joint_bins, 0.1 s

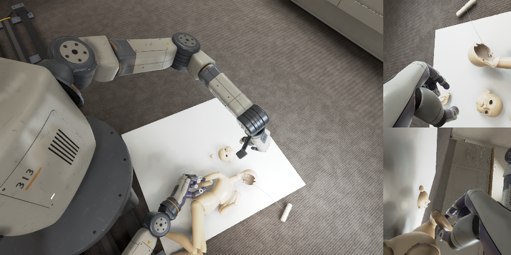R joints 27 23 -78 98 -27 -10 -6, 440 132 105, 82 41 -41, -37 91 18, 7, tips 16 31 124, 15 61 126, 7 45 63, -10 43 56, -22 42 51. L joints 58 48 -70 90 49 -76 29, 577 308 153, -29 27 -92, -94 11 33, 23, tips 15 -21 124, 15 -73 126, 7 -44 74, -10 -40 66, -22 -39 59. Torso joints 22. Base. Camera 428 -81 908, -9 47 -88, 97 24 3

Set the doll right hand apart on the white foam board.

127 128 129 127 127 129 128 0 128 128 128 128 128 128 128 128 128 128 128 128 128 128 128 121 134 132 125 126 144 133 59 128 128 128 128 128 128 128 128 128 128 128 128 129 128 129 129 128 128 128
